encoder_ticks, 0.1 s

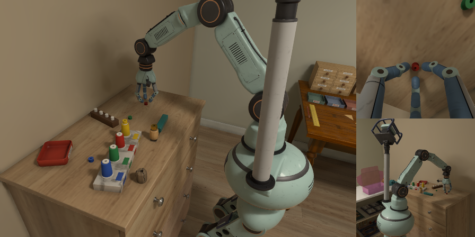R joints -3 29 91 0 53 -15, 528 25 35, 0 1 -100, 95 30 0, 28, tips 0 -22 147, 19 11 147, -19 11 146. Torso joints 287. Base. Camera -140 821 563, 44 -73 -52, -84 -55 6
2019,2377,3083,2050,2651,1877,28,0,-22,147,19,11,147,-19,11,146,287,0,0,2048

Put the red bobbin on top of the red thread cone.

2022,2379,3085,2047,2644,1877,28,0,-22,147,19,11,147,-19,11,146,287,0,0,2048
